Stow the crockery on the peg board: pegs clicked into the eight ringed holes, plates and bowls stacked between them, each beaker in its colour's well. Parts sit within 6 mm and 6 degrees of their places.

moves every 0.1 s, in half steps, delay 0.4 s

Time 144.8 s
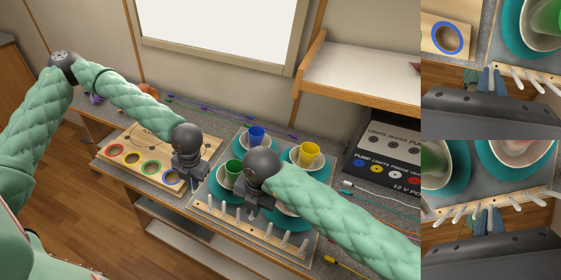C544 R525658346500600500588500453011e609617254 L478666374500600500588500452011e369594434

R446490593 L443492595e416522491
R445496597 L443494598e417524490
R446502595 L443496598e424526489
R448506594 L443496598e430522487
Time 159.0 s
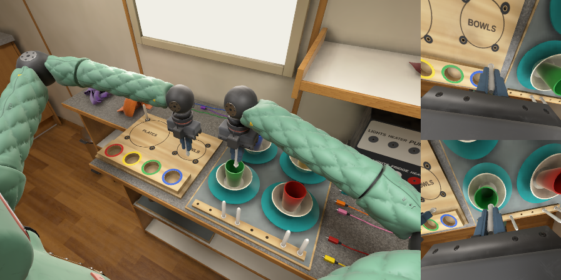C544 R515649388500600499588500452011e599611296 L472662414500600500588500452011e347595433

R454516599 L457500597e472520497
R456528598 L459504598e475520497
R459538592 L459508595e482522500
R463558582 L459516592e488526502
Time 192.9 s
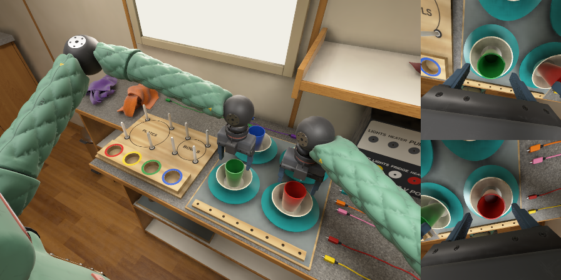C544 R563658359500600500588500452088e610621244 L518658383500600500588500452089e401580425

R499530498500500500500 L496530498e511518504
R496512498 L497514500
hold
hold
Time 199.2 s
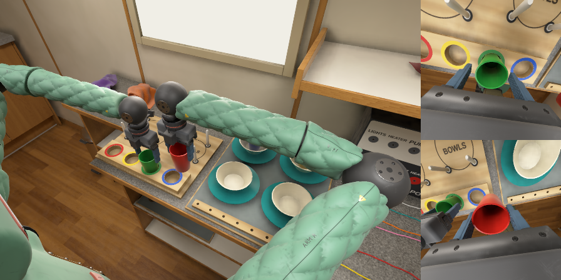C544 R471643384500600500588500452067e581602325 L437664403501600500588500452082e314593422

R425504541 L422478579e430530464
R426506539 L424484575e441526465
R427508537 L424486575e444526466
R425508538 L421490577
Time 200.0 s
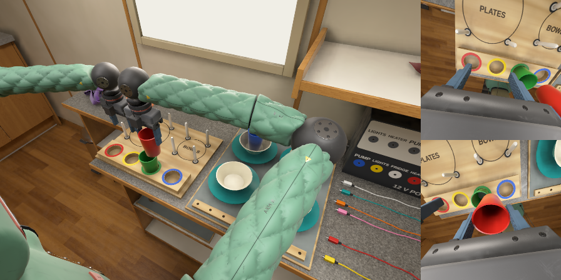C544 R442643399500600499588500452067e555599350 L410652430501600499587499452082e284602406

R427516536 L421506577
R428518538 L424512575
R428522538 L429524571
R426526539 L435536563
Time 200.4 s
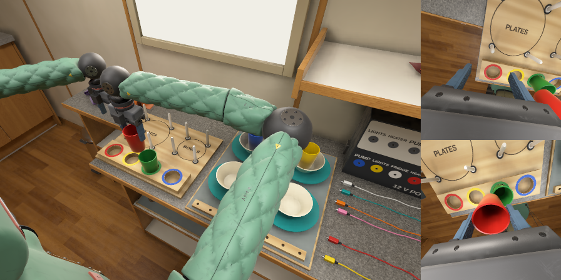C544 R426647408500600499588499452067e540599360 L392653448501600499588499452082e275608399

R429530537 L458538540
R434534533 L480532519
R445540527 L495516504
R455542521
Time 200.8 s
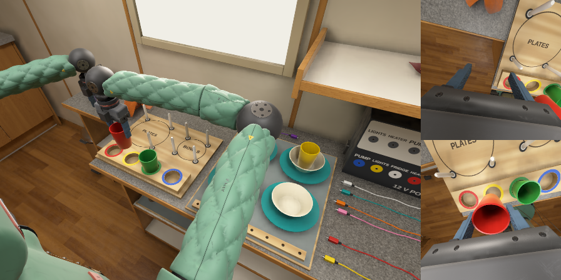C544 R410652416500600499588499452067e524602368 L376657464501600499588499452082e270613395

R473536511
R490526503
R499512498
hold
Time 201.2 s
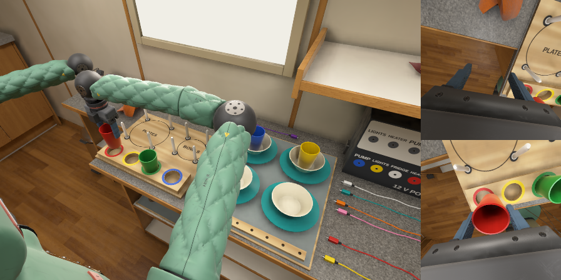C544 R396661424500600499588499452067e512607373 L372663468501600500588499452082e269615395

L500498497
hold
hold
hold
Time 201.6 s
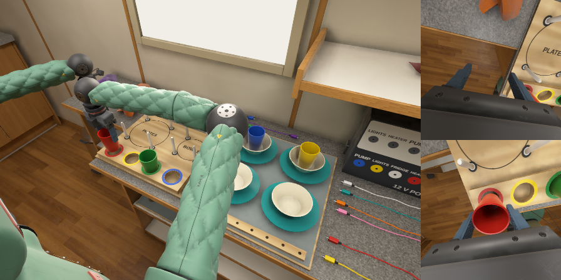C544 R394665425500600500588500452067e510609374 L372663468501600500588499452082e269615395

R502504499
R500514500
R500528500
R500534497
R500530497
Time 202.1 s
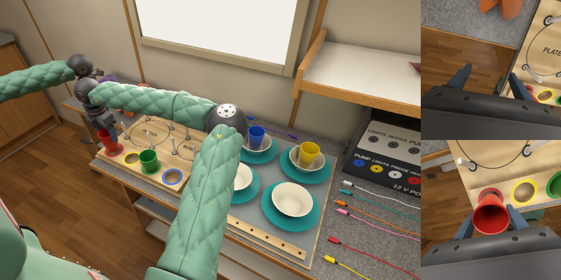C544 R394666425500600500588500452067e510609374 L372663468501600500588499452082e269615395

R500518497500500500515
R500506497
hold
hold
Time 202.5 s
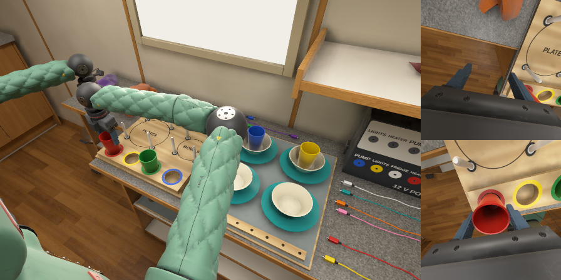C544 R394672425500600500588500452067e510613374 L372663468501600500588499452082e269615395

R502494499 L502494499
R502480499 L503486497
R503460497 L509476495e510488510
R506436495 L525464490e518478516
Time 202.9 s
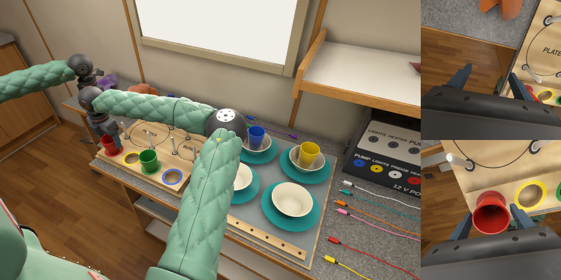C544 R394674425500600499588500452082e510613375 L372663468501600500588499452082e269615395

R518420493 L543456486
R545424489 L563458482
R575434488502500499506 L577464481
R600456486507500496500 L585474477
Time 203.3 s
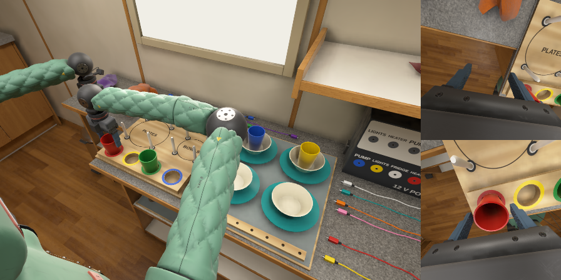C544 R395669425500600499588500452082e511609374 L373661468501600500588499452082e270612396

R612470486512500493500 L585480477500500500506e554468541
R615484483514500491500 L582484477
R614490482512500493500 L582484477
R616494481511500494500e588492449 L584490476
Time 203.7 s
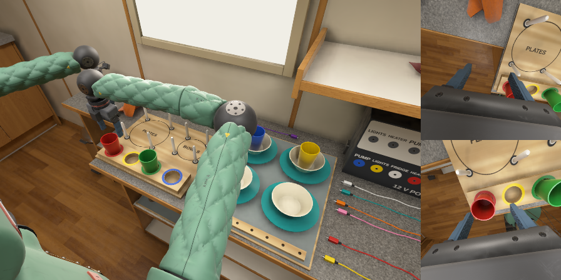C544 R409654423501600502588500452088e523602369 L389653464500600500588500452082e279607403

R615494483509500495500 L585490477
R618492484509500495500 L586490476e571472540
R617494482509500495500 L586492476e573474539
R614494482509500492500 L585494477e574478538
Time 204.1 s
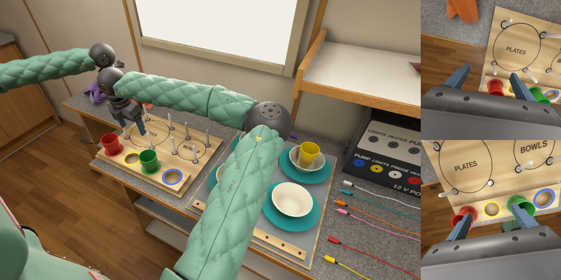C544 R429652421505599510588500452088e542599358 L404651460500600500588500452088e290601410

R615494484509500492500 L585494478e576482536
R615492483511500494500 L583494479e579480534
R614492482509500495500 L582494477
R614492482509500495500 L584494476
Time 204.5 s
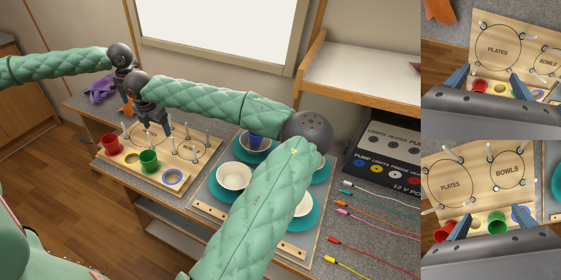C544 R457651418509598518588500452088e561597344 L424650456500600500588500452088e303595417

R617492482509502495500 L586494476
R617494482511502494500 L585494477e587486527
R613494483509500492500 L583494479e589484523
R614492482509500492500 L585494477500498500500
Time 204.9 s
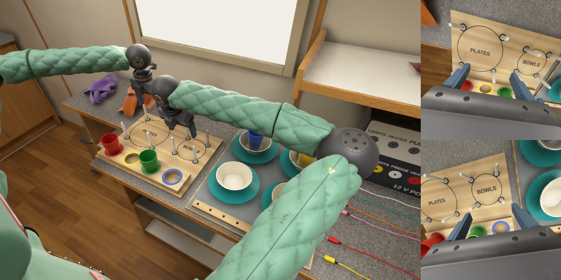C544 R481650415513596525588500453088e577598328 L441649452500600500588500452088e318591423

R615492483509500495500e551514414 L585494477
R617492482509500495500 L585494477
R614492482511500494500 L584494476
R617494482511500494500 L585494477e593494512
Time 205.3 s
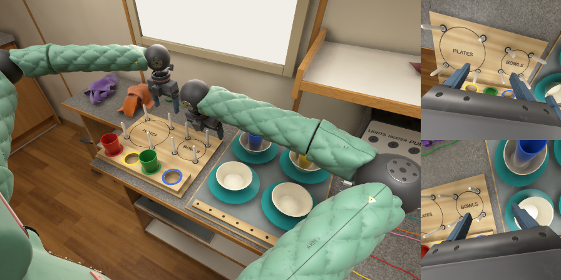C544 R502650412517594530588500452088e590600311 L457649448500600500588500452088e334587428

R615494483511500494500 L585494477e594492508
R615494483511500494500 L585494477
R614494485512500493500 L582496477
R617496485517502489500 L583496479
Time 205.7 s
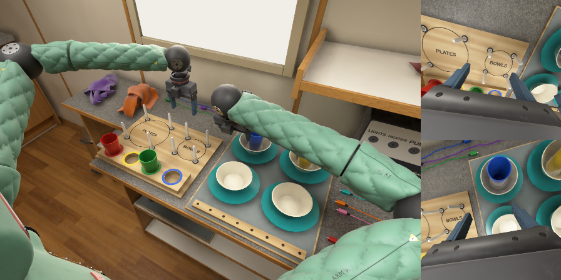C544 R529649409520590538588500453088e599603291 L477648443500600500588500452088e351584430

R611500484520502489500e521526421 L582494480502500499500e594502498
R611504484514500491500e518524426 L580496478e594502496
R611508484509500495500e512526436 L582496477e596506494
R601524485e509528451 L580500478e596512491
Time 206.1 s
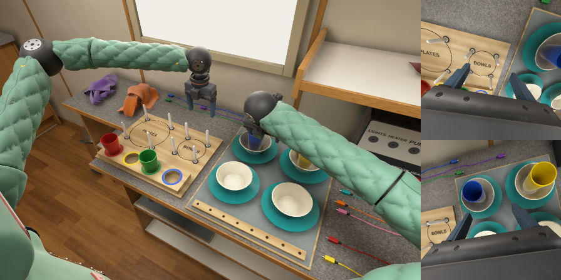C544 R554648406525585546588500452088e606608273 L495647439500600500588500452088e369583431

R590534486 L580504481e595514490
R559536490 L580506481e595516487
R529530494 L579506480
R503520497 L578510478
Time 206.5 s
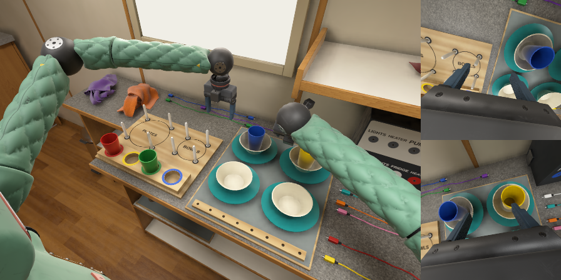C544 R575650403528581552588500452088e609612257 L511647435500600500588500452088e386582429

L576516479
L566528483
L551534487
L529530492
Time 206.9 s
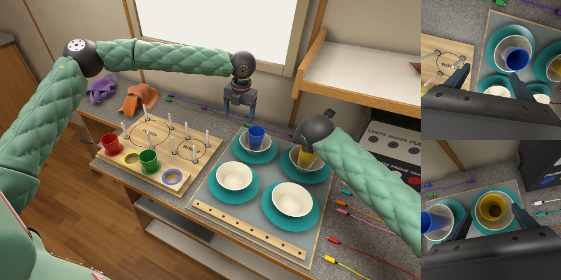C544 R586658401528581552588500452088e609616252 L528649431500600500588500452088e403584426

L512522496
Le520514496
hold
R499496498 L496496498
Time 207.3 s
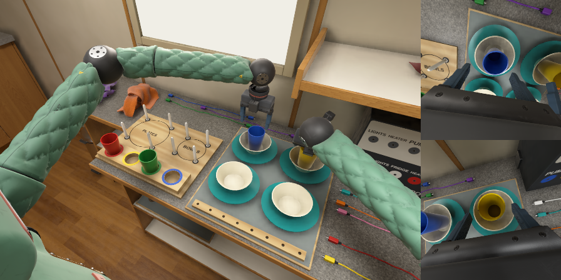C544 R586659401528581552588500452088e609616252 L542656428499600500588501452088e415589424

hold
hold
hold
R496496501 L496496501
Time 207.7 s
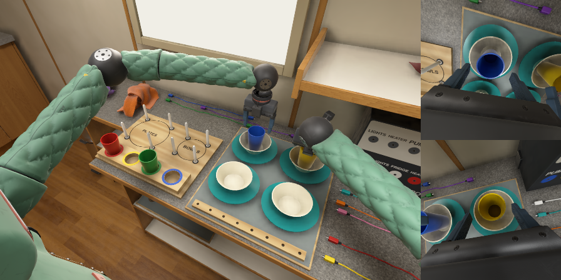C544 R586659401528581552588500452088e609616252 L542658428500600500588500452088e416589424

R493494501 L493496501
R493494501 L493496501
hold
hold
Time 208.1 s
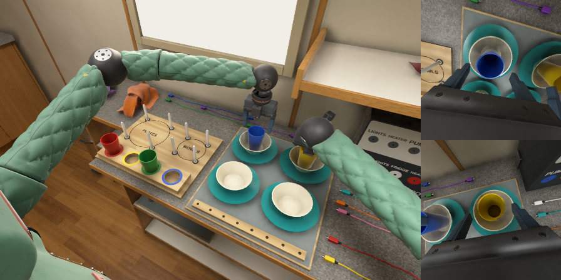C544 R586659401528581552588500452088e609616252 L542658428500600500588500452088e415589424

hold
R504506505 L500508503
R511516514 L503520503
R517532525 L503542503
R520544530 L501552502
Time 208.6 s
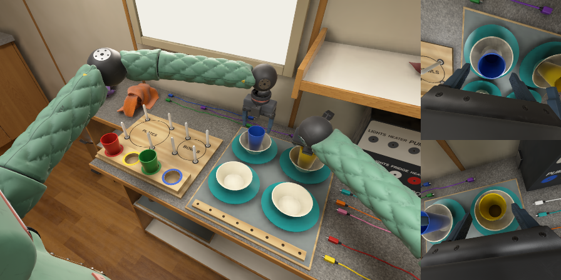C544 R585658402528581552588500452088e609615253 L542658428500600500588500452088e415589424

R513542526 L497548500
R508526516 L496530498
R501508507 L496510498
hold
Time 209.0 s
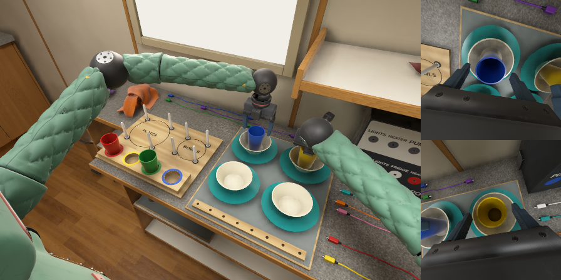C544 R589666407528581552588500452088e609618256 L542667429500600500588500452088e416593425

hold
R497496500499500498475 L499498498500500500475
hold
R497496500500500500500 L497498500
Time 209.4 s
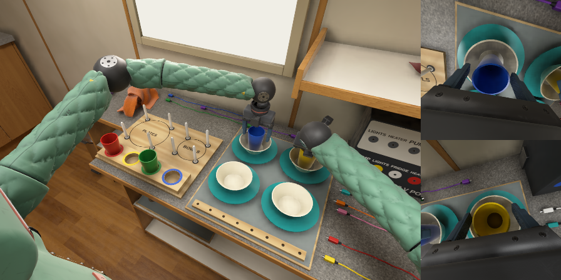C544 R590669408528581552588500452088e609619258 L542670429500600500588500452088e416595425

R499496498
R499494498 L496494498
R496480498 L496482498
R493460498 L495466497e512492493
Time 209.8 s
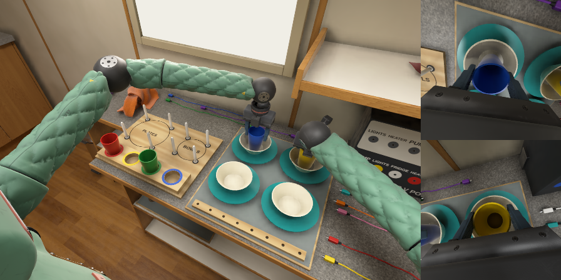C544 R590669409528581552588500452067e609619259 L542670429500600500588500452067e417595425

R478434492 L484442493e501480494
R459418484 L467428485e483472498
R431422476 L443432474e461472506
R411444469 L423454465e445478511
